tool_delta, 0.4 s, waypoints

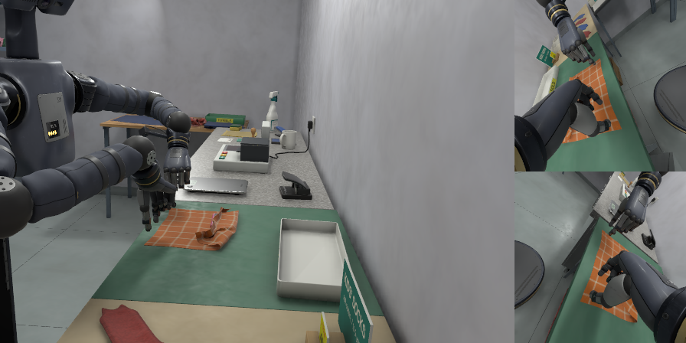R -236 388 1034, 2 100 3, 15 -3 99, 21, tips 15 22 125, 15 73 125, 6 43 74, -10 40 66, -21 39 60. L -228 381 1241, 2 100 -3, -10 3 99, 22, tips 15 -21 125, 15 -72 126, 7 -44 74, -10 -40 66, -22 -39 59. Base. Camera 435, 1 23 97, 100 -5 0

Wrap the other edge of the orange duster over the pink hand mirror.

R504498535500502500500t500500500i500500500m500500500r500500500l499500499 L504501535500501499499t500500500i500500500m500500500r500499499l500500500 B500500500
